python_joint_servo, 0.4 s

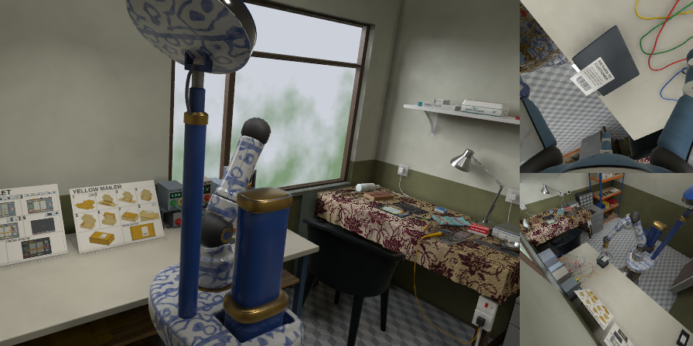R joints 81 26 39 119 -16 36 28, 357 -285 155, 14 2 -99, 49 -87 5, 142, tips 0 -108 128, 94 54 130, -94 54 130. Torso joints 527. Base. Camera -874 604 818, 75 -61 -26, -61 -79 9
arm.servo_j([1.408, 0.450, 0.683, 2.079, -0.288, 0.636, 0.490])
arm.gripper.move(0.142)
arm.move_thumb(0.000, -0.108, 0.128)
arm.move_index(0.094, 0.054, 0.130)
arm.move_middle(-0.094, 0.054, 0.130)
torso.move(0.527)
base.move(0.000, 0.000, 0.000)

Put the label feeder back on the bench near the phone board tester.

arm.servo_j([1.382, 0.478, 0.661, 2.079, -0.311, 0.610, 0.502])
arm.move_thumb(0.000, -0.101, 0.134)
arm.move_index(0.086, 0.050, 0.135)
arm.move_middle(-0.087, 0.050, 0.135)
base.move(0.000, 0.000, 0.001)
